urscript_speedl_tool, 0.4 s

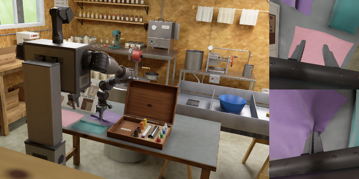R -221 903 1869, -6 100 2, -35 0 -94, 2. L -424 824 1893, 16 99 -5, -34 1 -94, 46. Base. Camera 924, 2 32 95, 100 -6 0

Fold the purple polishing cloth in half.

speedl(in_tool([-0.004, 0.027, 0.000, 0.00, 0.00, 0.00]), a=5) # right
rq_move(255) # right
speedl(in_tool([0.000, 0.000, 0.000, 0.00, 0.00, 0.00]), a=5) # left
rq_move(148) # left
set_base([0.000, 0.000, 0.000])
